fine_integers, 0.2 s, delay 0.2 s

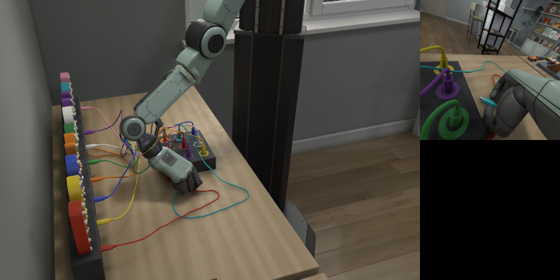R 436 -170 -3, -23 7 -97, 28 96 1, 9, tips 23 36 128, 23 78 130, 8 52 90, -14 49 80. Base. Camera 1432 187 840, -82 -22 -53, -26 97 -1
43620,-17040,-316,-4145,-28707,-582,931,2321,3642,12813,2335,7760,13024,790,5206,8976,-1355,4882,8029,0,0,0

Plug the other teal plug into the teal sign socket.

43582,-17012,-512,-4135,-28707,-585,382,2217,3945,12904,2403,7219,13075,788,5216,8997,-1356,4868,8069,7,0,0
